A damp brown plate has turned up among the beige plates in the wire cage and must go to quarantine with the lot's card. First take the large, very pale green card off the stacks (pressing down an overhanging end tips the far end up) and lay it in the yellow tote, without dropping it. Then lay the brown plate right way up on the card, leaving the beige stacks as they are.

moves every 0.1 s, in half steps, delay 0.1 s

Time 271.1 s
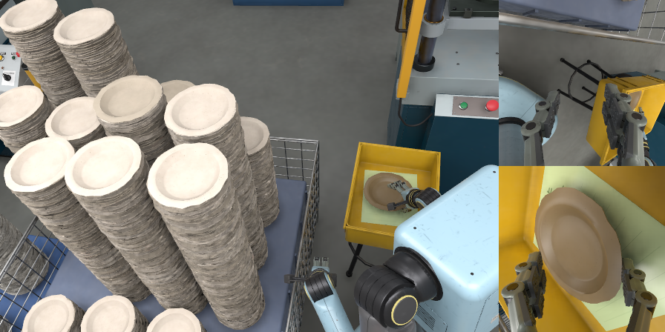C551 R600858486478577559527563428087e656801386 L518824397507582557510443581055e544792292

R502498498
R505488487
R511476475
R512464465
R514460463
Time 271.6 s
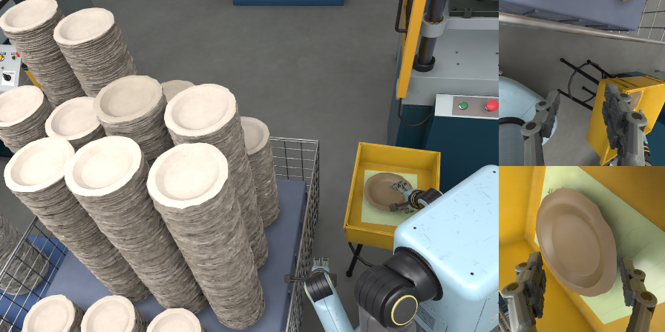C551 R602854482478577559527564428087e658800382 L518824397507582557510443581055e544792292

R511450469
R508438479
R503420490498500500500
R500408496
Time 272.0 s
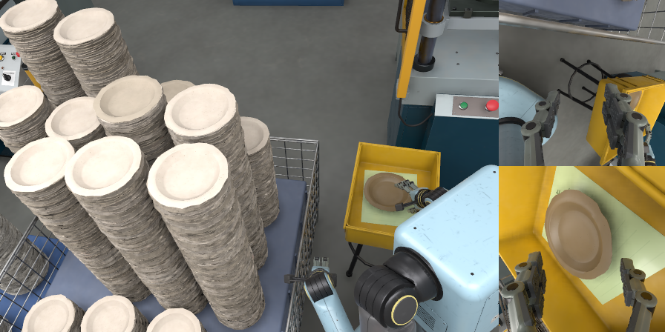C551 R604841477478578559527563427087e660798376 L518824397507582557510443581055e544792292

R498400502
R498400502498500500500
R500410502
R500422502
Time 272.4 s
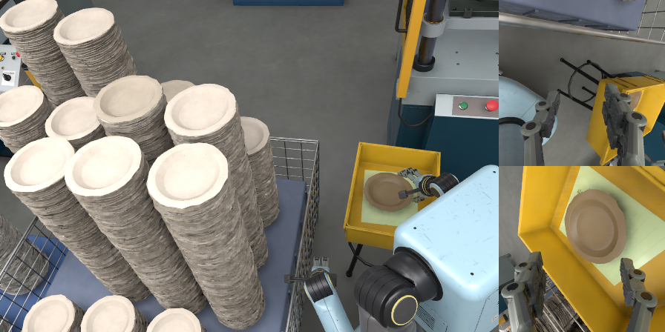C551 R604822477478578558527562427087e658799379 L518824397507582557510443581055e544792292

R500440502
R498454502
R500474502498500498500
hold
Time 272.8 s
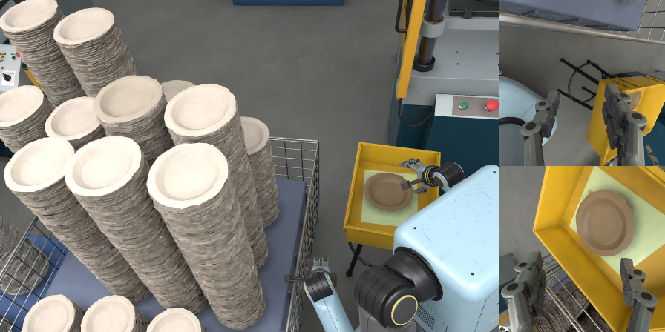C551 R604812477478579558528562426087e656800383 L518824397507582557510443581055e544792292

R500498500
hold
hold
hold
